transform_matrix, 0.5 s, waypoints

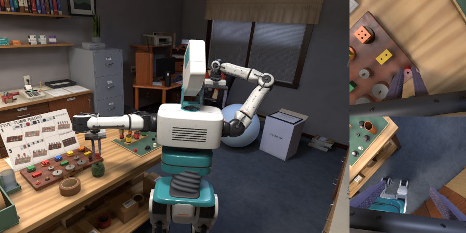R 341 -150 406, 0 0 -100, 0 -100 0, 128. L 219 583 57, 0 0 -100, 37 -93 0, 23. Base. Camera -1086 44 884, 93 3 -37, 5 -100 5
right matrix: 1.000 0.000 0.000 0.341 0.000 -1.000 0.000 -0.150 0.000 0.000 -1.000 0.406; gripper: 0.128
left matrix: 0.929 0.369 0.001 0.219 0.369 -0.929 -0.002 0.583 0.000 0.002 -1.000 0.057; gripper: 0.023
base: 0.000 0.000 0.000

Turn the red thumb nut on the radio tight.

left matrix: 0.930 0.366 0.000 0.219 0.366 -0.930 -0.001 0.583 0.000 0.001 -1.000 0.059; gripper: 0.038
